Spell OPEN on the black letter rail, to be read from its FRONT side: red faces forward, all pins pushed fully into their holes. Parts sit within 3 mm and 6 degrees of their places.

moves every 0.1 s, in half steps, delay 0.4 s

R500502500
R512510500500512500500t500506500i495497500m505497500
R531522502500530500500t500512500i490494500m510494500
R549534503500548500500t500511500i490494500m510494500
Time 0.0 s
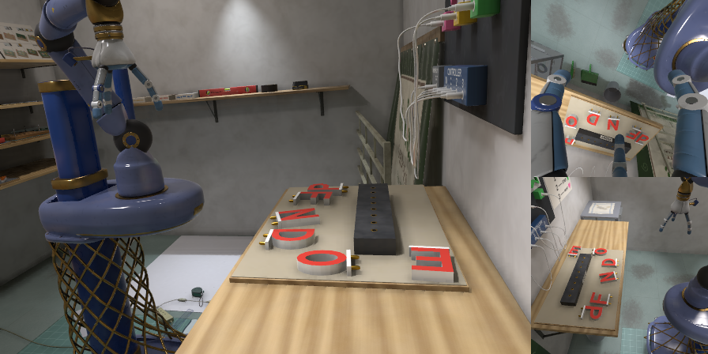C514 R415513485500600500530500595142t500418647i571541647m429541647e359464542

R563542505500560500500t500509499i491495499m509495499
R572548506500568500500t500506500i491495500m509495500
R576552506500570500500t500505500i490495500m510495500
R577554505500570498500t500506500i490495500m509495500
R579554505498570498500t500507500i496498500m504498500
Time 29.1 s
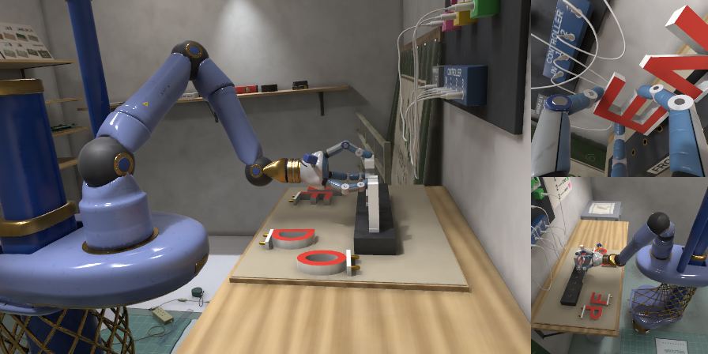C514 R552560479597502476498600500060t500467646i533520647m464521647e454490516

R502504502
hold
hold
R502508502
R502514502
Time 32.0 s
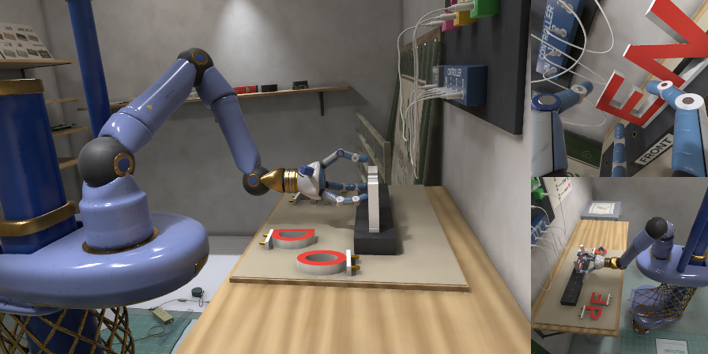C514 R548566479597503475497600502091t500447647i546526647m453527647e456494518

R459500465543552522500
R460502461547550520500
R464502457551546519500
R465504450555542519500
R466508444557538520500
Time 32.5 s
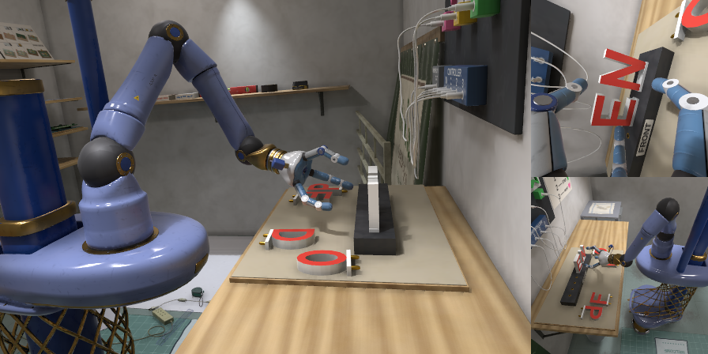C514 R532565471574535442487591539102t500441647i551530647m449529647e443475506

R469512436560532522500
R474516431562524524500
R482520428558512528500
R490520429555502531500
R500524427547490536500
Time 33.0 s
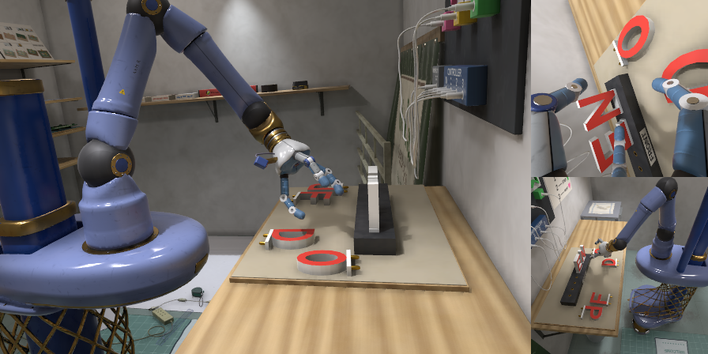C514 R522567459547569445495564576102t500441647i551530647m449529647e441464488

R506528426542478541500
R511528436534474540500
R512522454525474531500
R508516471515480522500
R506512483508488513500
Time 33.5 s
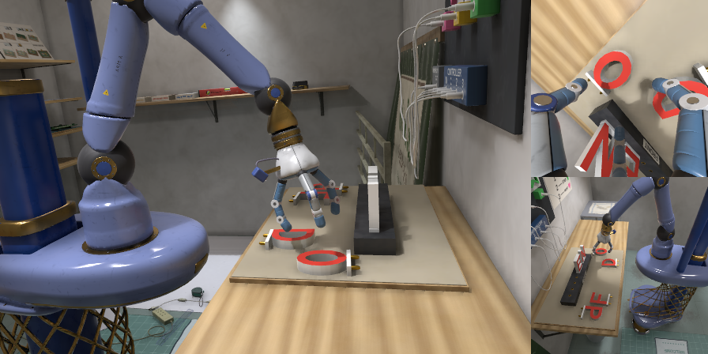C514 R517574438517598486483517597102t500441647i551530647m449529647e446461461

R505508491503494508500
R502504498
R502502500500500500500
hold
hold
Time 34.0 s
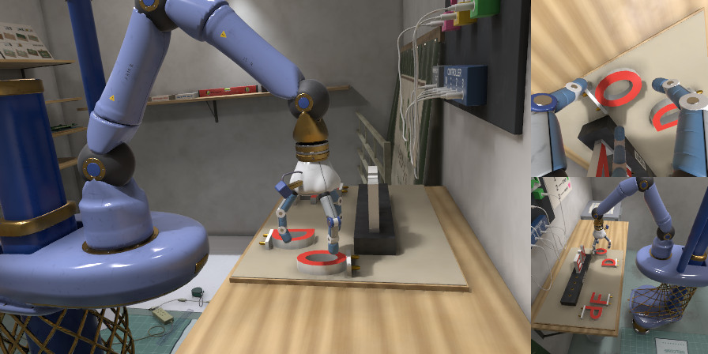C514 R518577431500600501467499594102t500441647i551530647m449529647e457467453

R502510502
R502522502
R504534501
R504542501498498500500
R504542501
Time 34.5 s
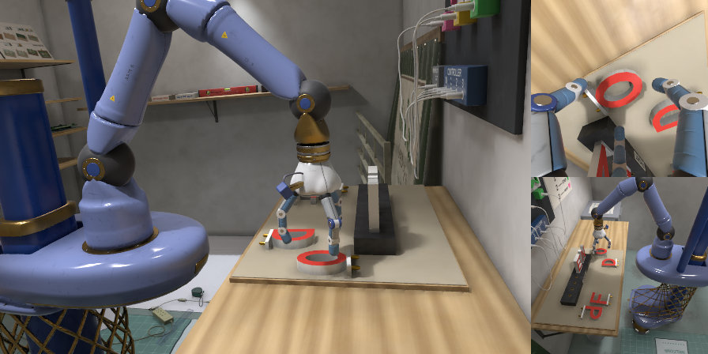C514 R518578431500600501467499594102t500441647i551530647m449529647e457467453

R504536501
R502526500
hold
hold
Rt500503500i499499500m501500500
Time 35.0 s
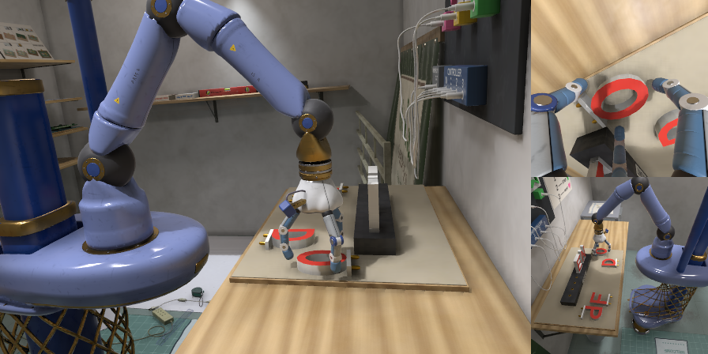C514 R518587431500600500466500594102t500441647i551530647m449529647e461470452

R502502502t500517500i492496500m515491500
Rt500517500
hold
hold
Rt500504499i497498499m504498499
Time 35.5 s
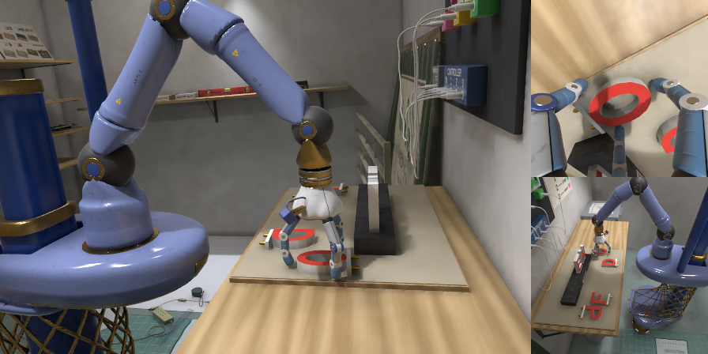C514 R518589431500600500466500594096t500446647i550529647m452528647e463471451

Rt500507499i496496499m506497499
Rt500508498i495496499m508496499
Rt500509498i494495499m509494498
Rt500509498i492494499m511492498
Rt500509499i491494500m511491498
hold
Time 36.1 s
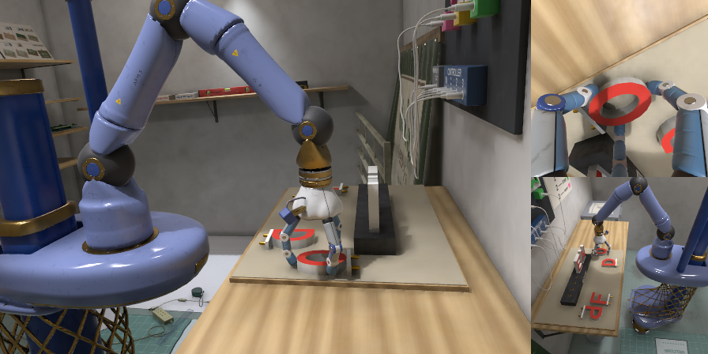C514 R518589431500600500466500594076t500458646i545526646m463522647e463471451

hold
R502484502
R503462504500498500500e475482512
R503438520495494495500e455468522
R504424540490490487500
R503416564483484480500
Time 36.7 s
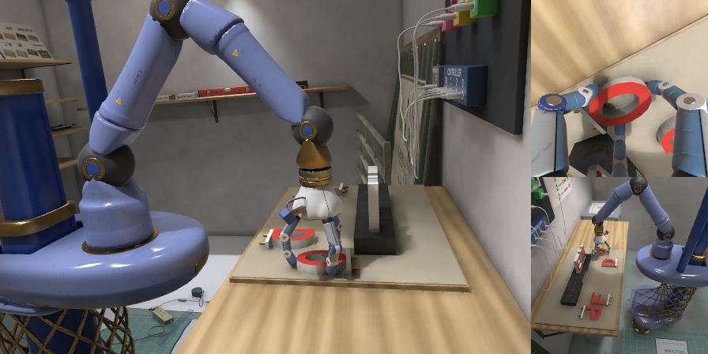C514 R518588431500600500466500594075t500459647i545525647m463522647e462470452

R504416586476478475500
R510422600466470474500
R514430603457462480500
R518440600452458487500
R521450594449456493500
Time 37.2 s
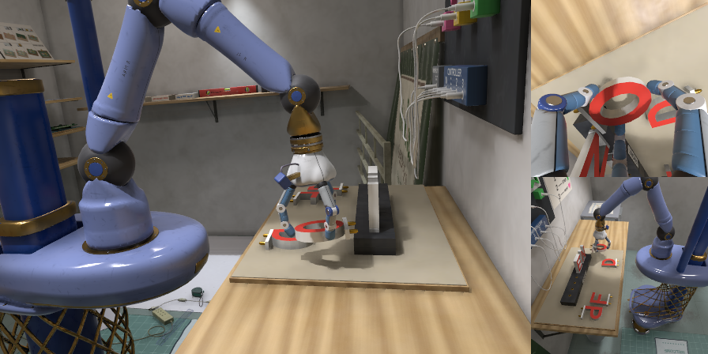C514 R519572438509599493460510591075t500458647i545525647m463522647e450463458

R524462587447456499500
R526472581448456505500
R527480577449456507500
R528486571447456509500
R530492569447456513500
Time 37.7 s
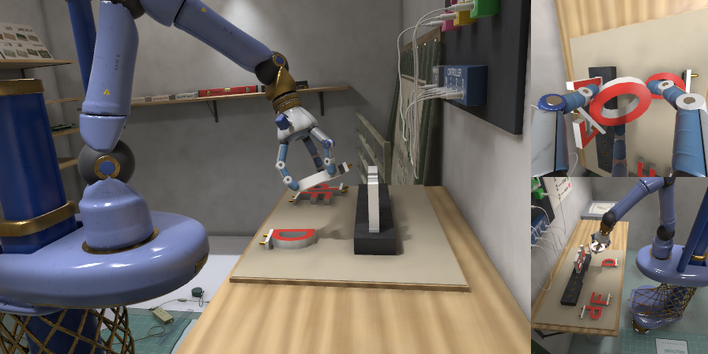C514 R522554462532588465437548562075t500459647i545525647m463522647e436458468

R530498567448456515500
R529502563447456513500
R531506560447456513500
R532510556447456513500
R534512556447456513500
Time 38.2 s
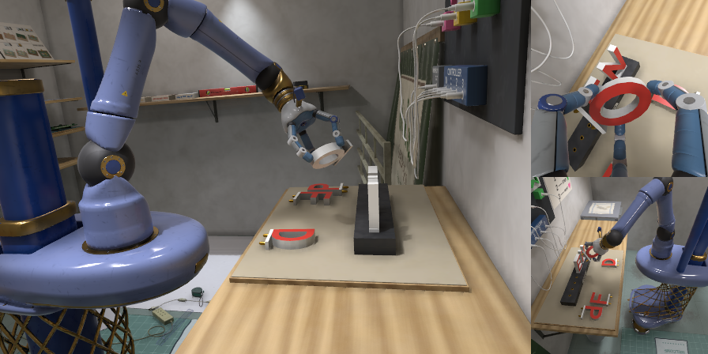C514 R530547483546567442418557500075t500459647i545525647m463522647e445464483

R534514556447458511500e510528545
R534520554447458511500e508530545
R535524552447456509500
R535526548447456507500
R537528547446458506500
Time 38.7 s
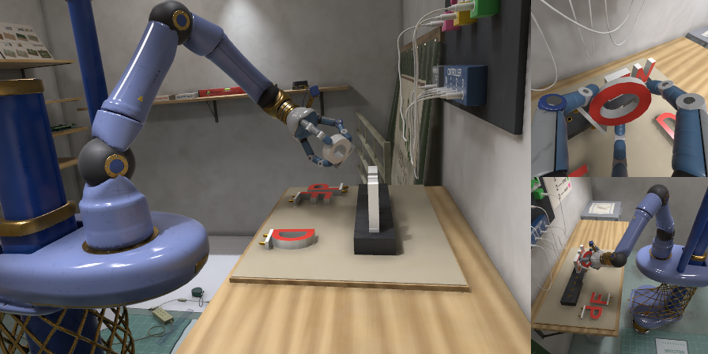C514 R538547497562547437421536450075t500459647i545525647m463522647e451471493

R539530547446458502500
R539534547445458500500
R540538543445458498500
R546540540449460497500
R549540532455464496500
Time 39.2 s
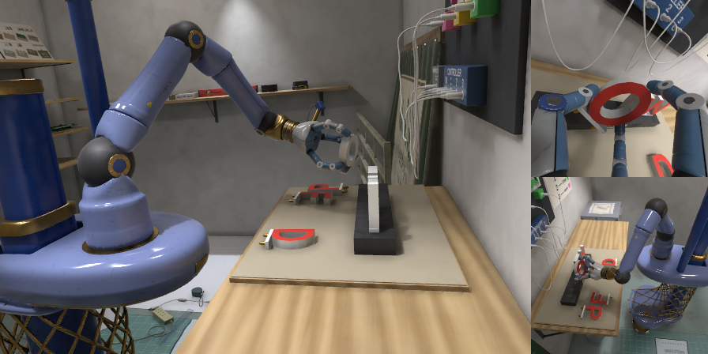C514 R548553512583521448449491414075t500459647i545525647m463522647e456483507

R543530516473478498500
R535520501490490499500
R523512495
R514508496
hold
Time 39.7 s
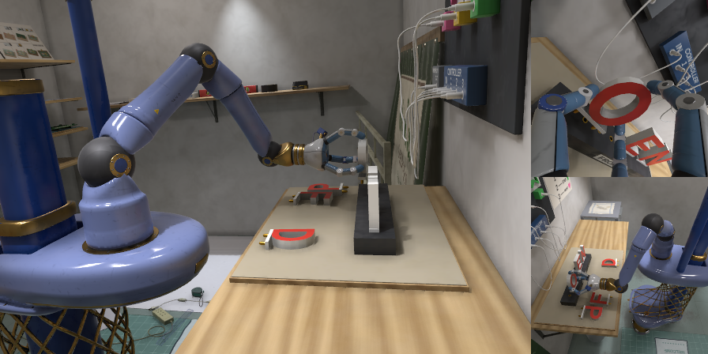C514 R558560522596502472476455414075t500458647i545525647m463522647e460493514

R504502499
R504502499
hold
hold
R504510501502500500500
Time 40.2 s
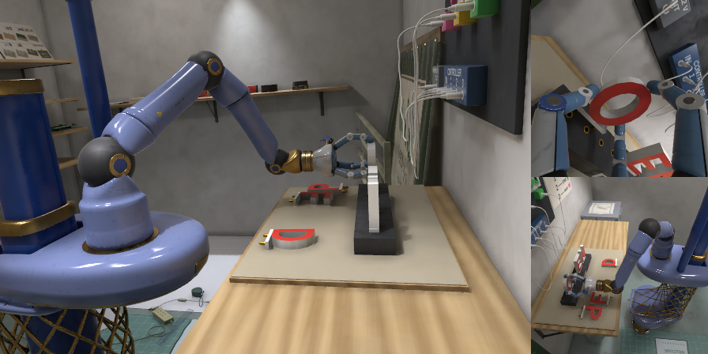C514 R563563522597501476480451415075t500458647i545525647m463522647e462497515

R504516499
R504518499
R504518501
R504516501
R502514502
hold
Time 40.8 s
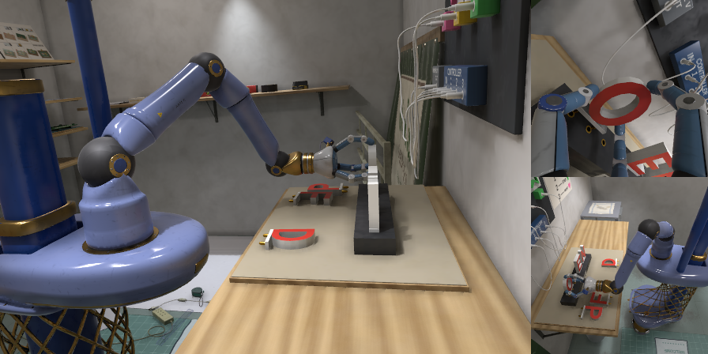C514 R564565521597501476479452415075t500458647i545525647m463522647e463498515

hold
hold
R504508501
R504514501
R502518502
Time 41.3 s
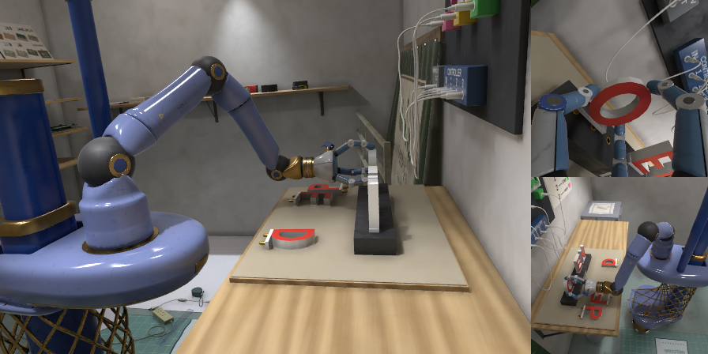C514 R564567521597501476479452415075t500458647i545525647m463522647e464500516

R502518502
hold
R502506502
R502506502500500500500
hold
Rt500491500i509505500m492504500
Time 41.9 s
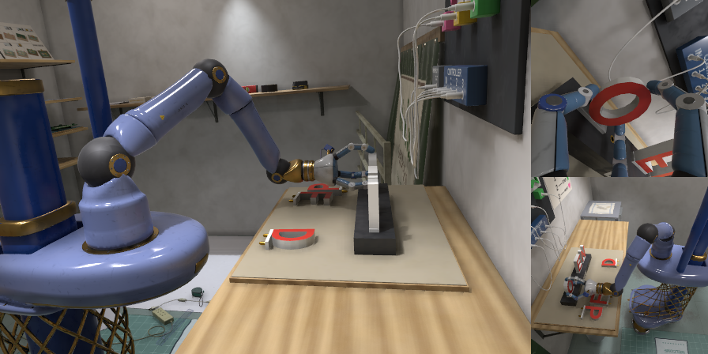C514 R564570522597501476479452415075t500458647i545525647m463522647e465502517

Rt500484499i514508499m487507499
Rt500480499i516509498m485508500
Rt500492500i509505499m492505500
Rt500504500i499500500m501499500
Rt500509501i494498501m505496500
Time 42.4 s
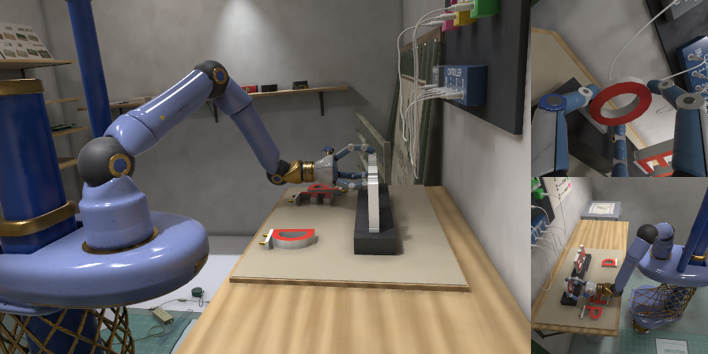C514 R564570522597500476479452415081t500456647i548527647m462523647e465503517

Rt500507500
Rt500504500i496498500m503498500
Ri498499500
hold
hold
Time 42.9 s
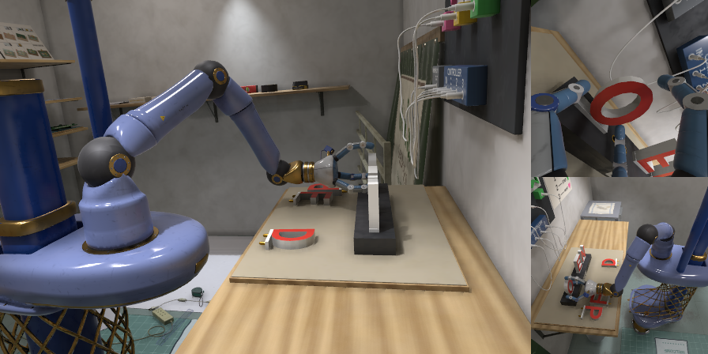C514 R564571522597501476479452415099t500447647i557532646m453527647e465503517

hold
R486502504t500499500i497498500m501499500
R469498510504502499500i492496500
R460490518518510499500t500501500i498499500
R461486522533522502500t500506499i494496500m508496499
R473482524545530502500t500499500i498499500m501500500
R485480524553536501500t500498500i496497500m499501500
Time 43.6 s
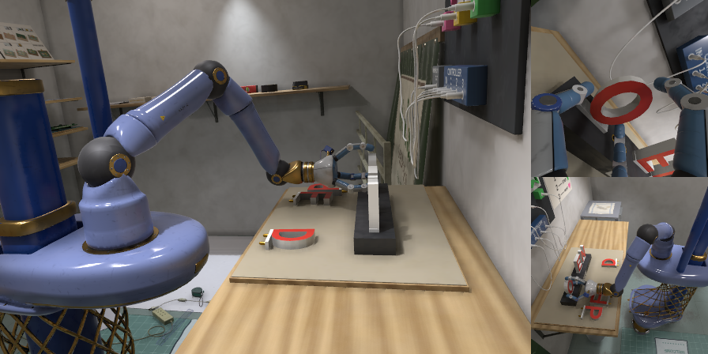C514 R561571522597501476479452415091t500451647i552530646m456525647e463501518

R493480523557538500500t500498500i498499500m498501500
R495482523556538498500t500499500i496498500m498501500
R493482523556538494500
R493484521555538492500i498499500
R495486521555538488500
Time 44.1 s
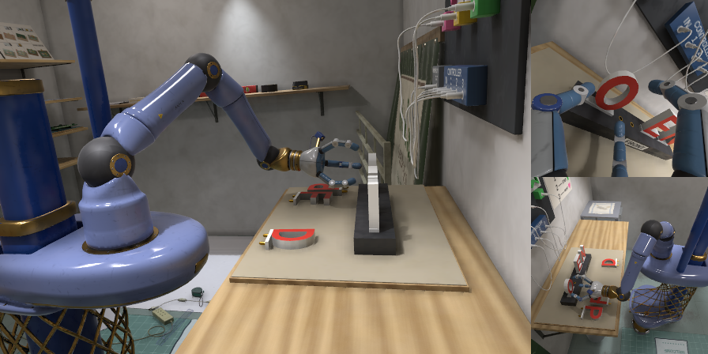C514 R553566527589513457459485410085t500451646i546527646m458524647e461497517

R495486521553538487500
R493490523553538487500
R493490521552540485500
R495492521550540485500
R495492521550540483500
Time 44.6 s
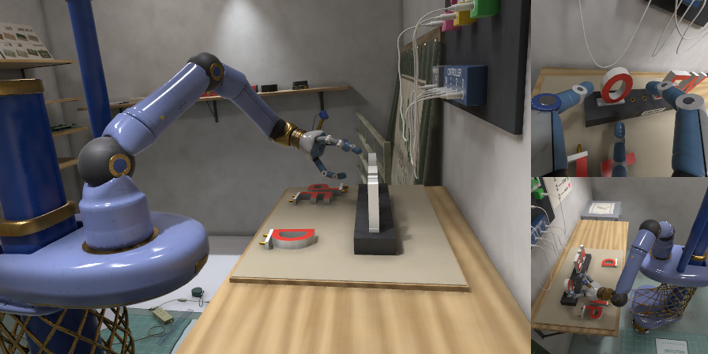C514 R551562531575532441434527430083t500451646i543525646m457525647e462498516

R493494521550540483500
R493496521548542483500
R493500521548542483500
R493500521548542481500
R493500521548544483500
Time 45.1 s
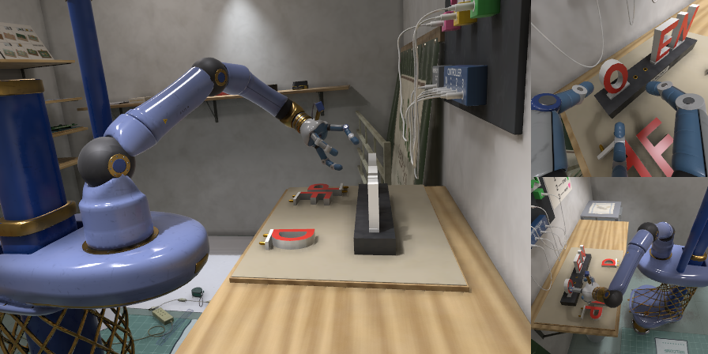C514 R548559536559551437424561478084t500451646i543525646m457525647e464501516

R493502521548544485500
R493508521546544485500
R491508523547546487500
R491512523547546489500
R491514523547546491500
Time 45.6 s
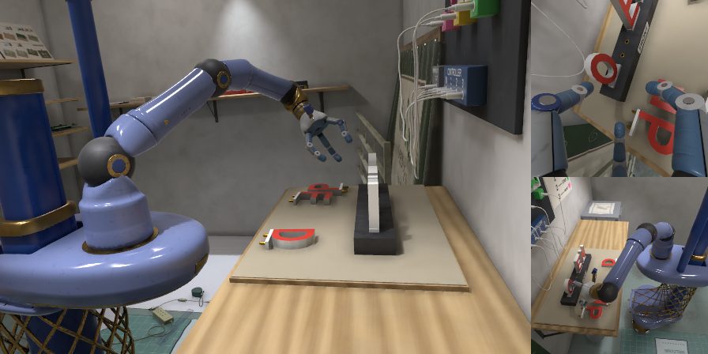C514 R544559542544571445441569542084t500451646i543525646m457525647e466501515

R489518524548548495500
R487522526548548499500
R489526526547548506500
R488532528544548510500
R486542530541548519500
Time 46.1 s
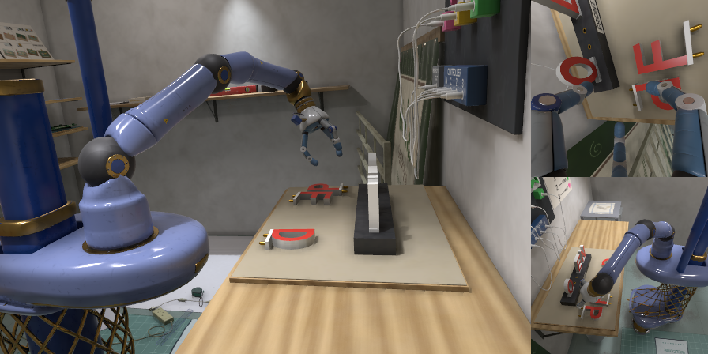C514 R541562547536585461472550582084t500451646i543525646m457525647e467498512

R486548532538548525500
R490544528528538526500
R493536523519526522500
R496526517512516514500
R499516510507510509500
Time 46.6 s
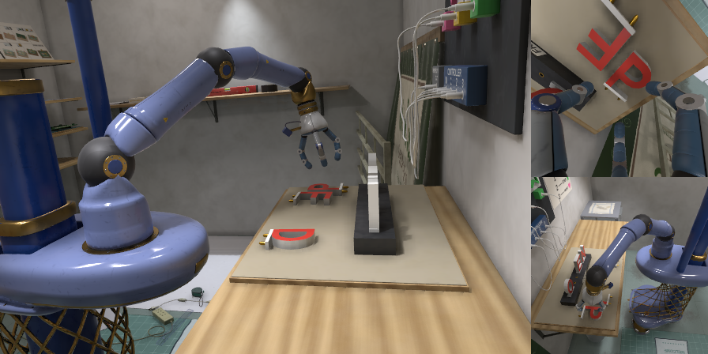C514 R536571555516598489516509598084t500451646i543525646m457525647e472498506

R503508504503504506500
hold
hold
hold
hold
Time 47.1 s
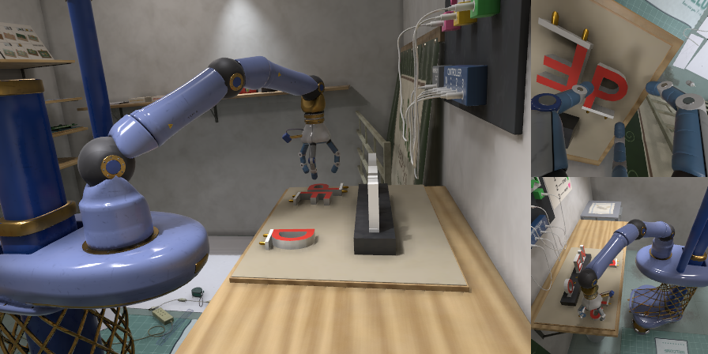C514 R533577560502600500534499594084t500451646i543525646m457525647e476503505

R505502503
R505504505
hold
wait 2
Rt500486500i488493500m512493500
hold
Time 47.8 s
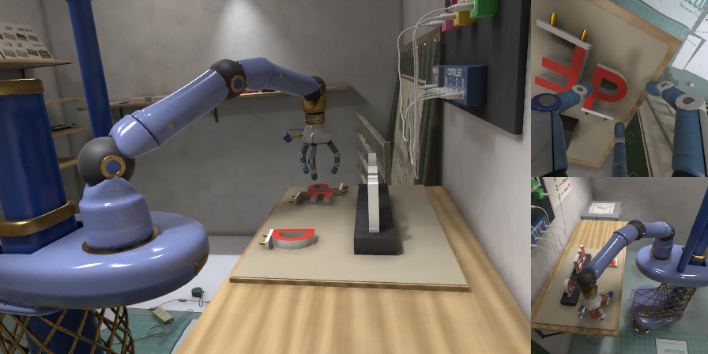C514 R533578560501600500534499594084t500451646i543525646m457525647e476504505

Rt500488500i489493500m510494500
Rt500494500i492495500
hold
hold
hold
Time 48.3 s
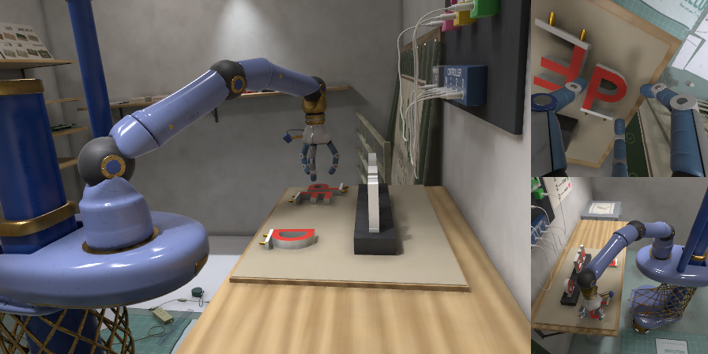C514 R533578560501600500534499594076t500438647i533519647m468519647e476504505

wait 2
R504514501
R504526501
R504538501
R504542501
R504540501
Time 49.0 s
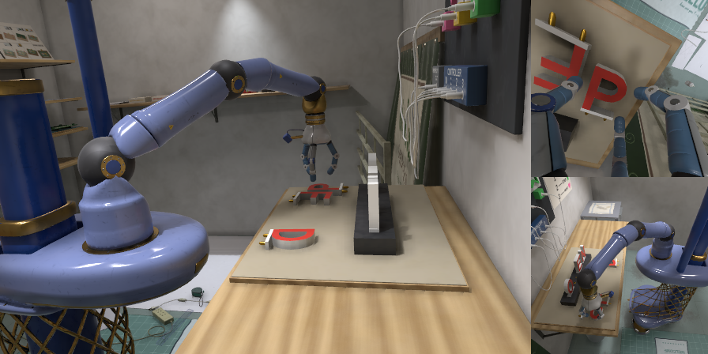C514 R533578560501600500534499594073t500435647i528516647m469518647e476504505

R504532501
R504518501
R504508501
hold
R505502503498500502500
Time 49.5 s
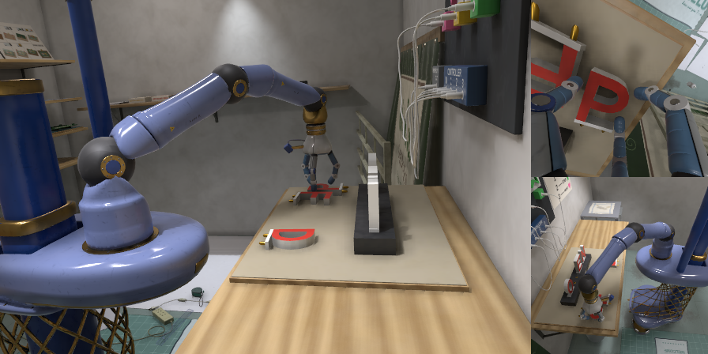C514 R533586560500600500534500594073t500435647i528516647m469518647e477506506

hold
hold
Rt500505500i492495500m508495500
Rm509494500
Rt500505500i493496500m509495500
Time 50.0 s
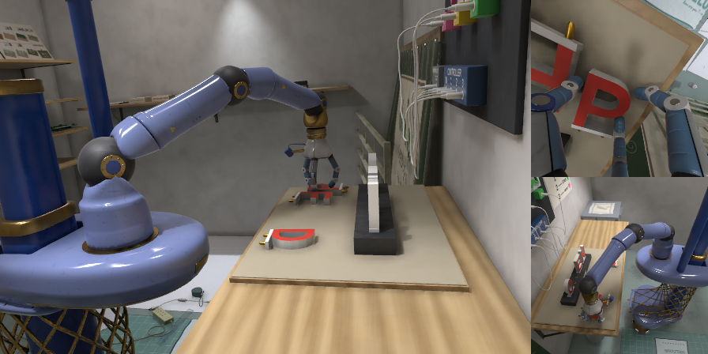C514 R534588560500600500534500594073t500435647i528516647m469518647e478508506

hold
Rt500503500i497499500
Ri495498499m505498499
Rt500502500i493497498m506497498
Rt500500501i492496497m508496497
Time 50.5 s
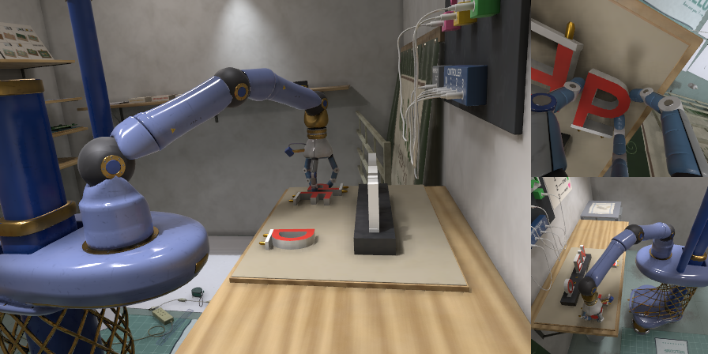C514 R534588560500600500534500594059t500439647i522512647m477513647e478508506

Rm509495497
Rt500500501i492495496m509495497
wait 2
Rt500508499i499500501m500501500
Rt500511498
Rt500512497i498501501m500501500
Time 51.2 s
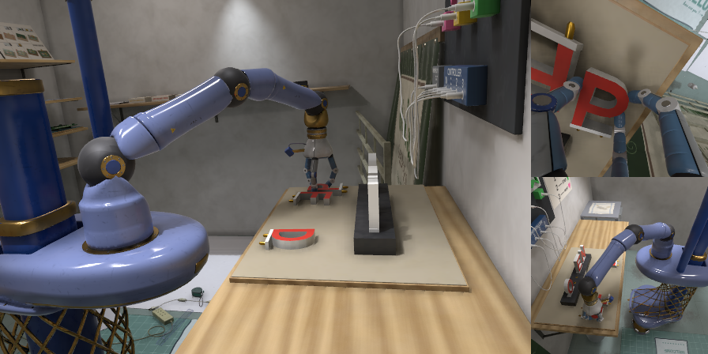C514 R534588560500600500534500594056t500436647i519511646m480512646e478508506

Rt500510499i496498500
Rt500508501i495495498m502496499
Rt500505503i494492496m503492498
hold
hold
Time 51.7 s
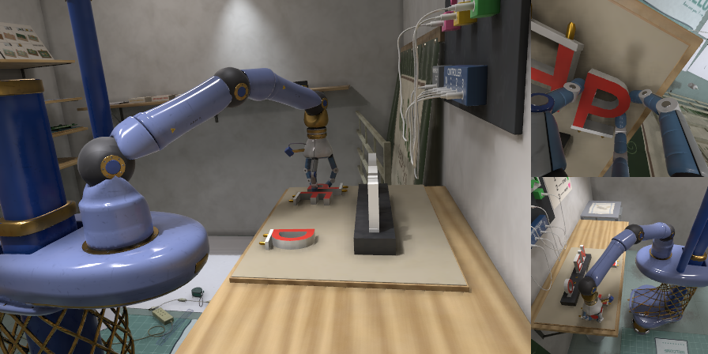C514 R534588560500600500534500594057t500441645i519514648m479515647e478508506

hold
R502486502
R504464499500498498500
R505442491497490492500
R507430479492478485500
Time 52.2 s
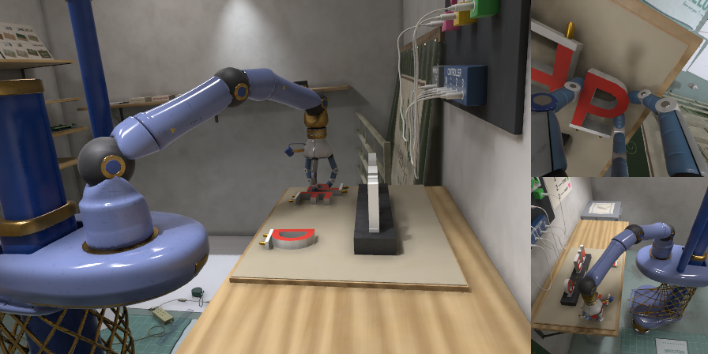C514 R534588560500600500534500594056t500439647i518512647m478512647e478508506

R509430464485462478500e467420468
R512436454478450473500
R513444452474446471500
R512452454468446474500
R510458454462446477500
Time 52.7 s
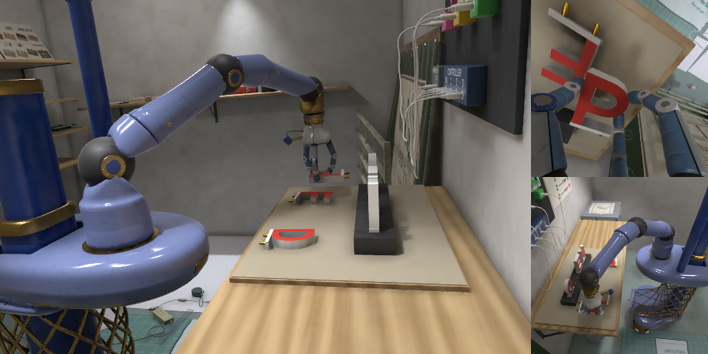C514 R534575556508600497524501597056t500438647i517512647m477512647e475500504

R512464454459448481500
R512468456457448484500
R511474460454450486500
R511478460452452489500
R511482460450454491500
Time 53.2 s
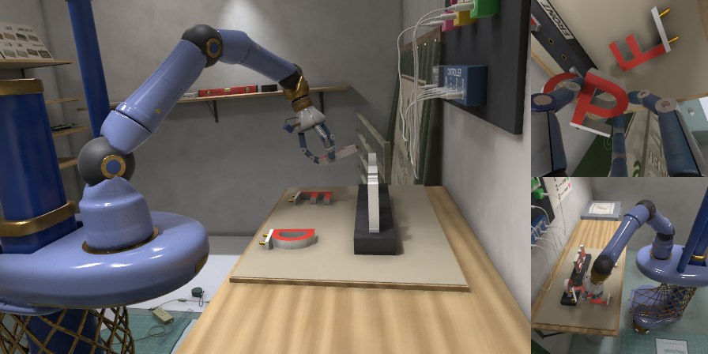C514 R538561541538590479475531592056t500438647i517512647m477512647e463481497

R511484460449454493500
R511488460447456495500
R511492460447458495500
R511494462445460496500
R509496462443460498500
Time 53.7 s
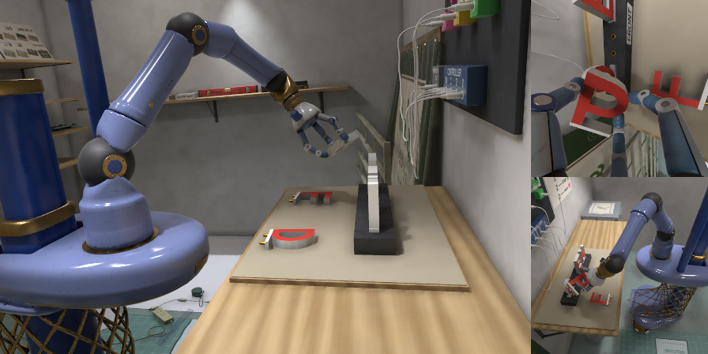C514 R540554531556576466448564557056t500438647i517512647m477512647e458477496

R511500462443462498500
R511504462443464498500
R509506462443466498500
R509508462441468498500
R511510462441468496500
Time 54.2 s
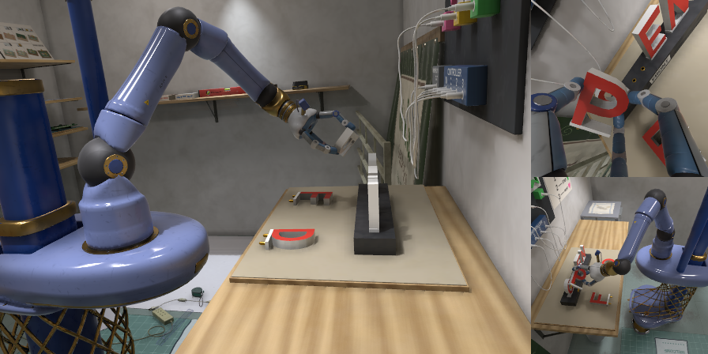C514 R542551520572555458439579498056t500438647i517512647m477512647e454474495

R511512462439470496500
R511514462439472494500
R511518460438472492500
R511522460438472492500
R511522460438476490500
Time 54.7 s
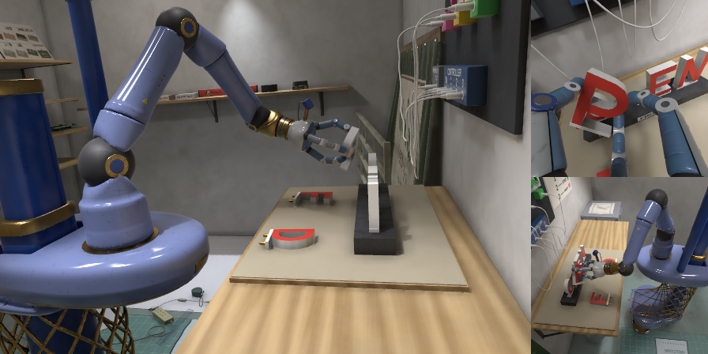C514 R545552509587529460451559436056t500438647i517512647m477512647e453474497

R513524464442478490500
R521522475461484493500
R526516484
R521510493496498499500
R514506498
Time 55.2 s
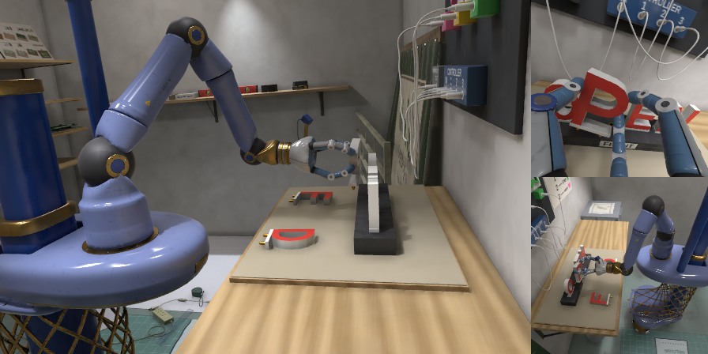C514 R547556499596506471471520407056t500438647i517512647m477512647e457478500

R508504501498500500500
hold
hold
hold
hold
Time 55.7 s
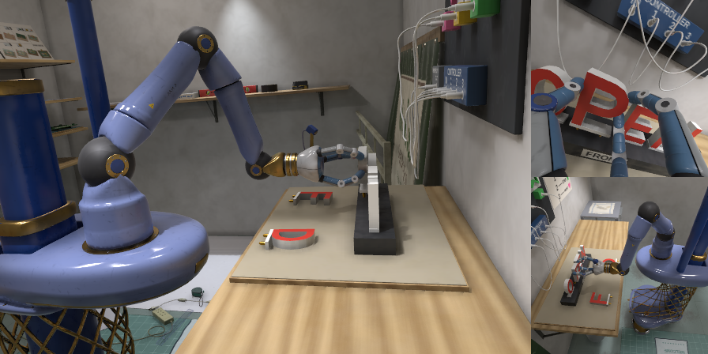C514 R551558496597500476476508403056t500438647i517512647m477512647e462484503

R502502500
R500502500
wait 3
R512504500
R522506497500498502500
R529508494
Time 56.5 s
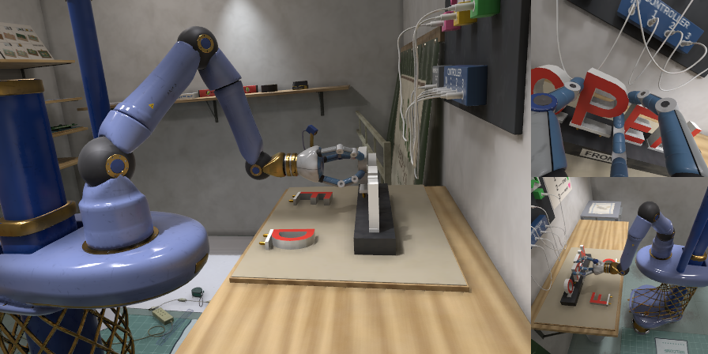C514 R551558496597500476476508403056t500438647i517512647m477512647e462484502

R529510494501498504500
R522514499
R510518499500498502500
R504518499
R502514502
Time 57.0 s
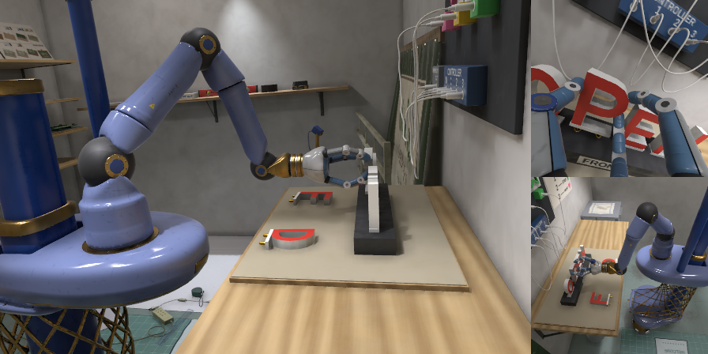C514 R556560495597501477477508403056t500438647i517512647m477512647e464485502

R503510504
hold
hold
hold
R504508501
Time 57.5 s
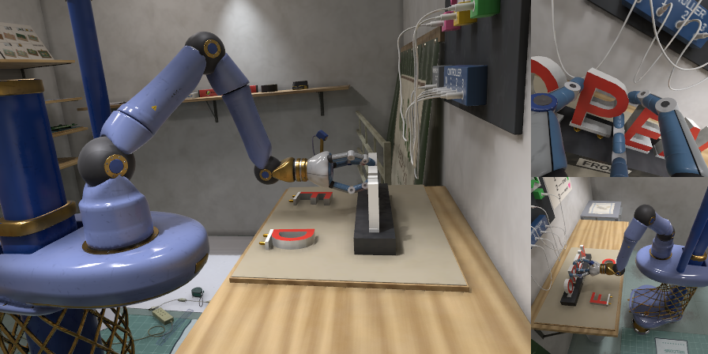C514 R557563494598502478478508403056t500438647i517512647m477512647e466487502

R504514499
R502518502
R502516502
R502512502
hold
hold
